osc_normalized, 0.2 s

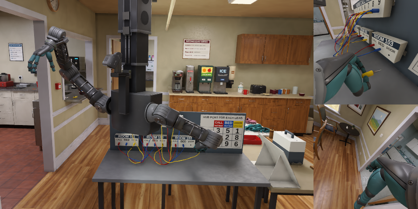R 470 -252 739, 0 0 -100, 100 0 0, 96, tips 15 -12 123, 21 106 124, 4 106 125, -13 107 122. L -472 296 88, -46 -20 -87, -40 92 0, 2, tips 18 -35 106, 18 -59 108, 7 -46 61, -10 -43 55. Base. Camera 1198 952 812, -82 -53 -19, -55 84 3

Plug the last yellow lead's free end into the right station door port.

[0.000, 0.000, 0.000, 0.000, 0.000, 0.000, -1.00, 0.000, 0.000, 0.000, 0.000, 0.000, 0.000, 0.000, 0.000, 0.000, 0.000, 0.000, 0.000, -0.072, -0.274, 0.022, -0.001, -0.001, 0.144, 1.00, 0.000, 0.000, 0.000, 0.000, 0.000, 0.000, 0.000, 0.006, 0.005, 0.000, 0.000, 0.000, 0.000, 0.000, 0.000]
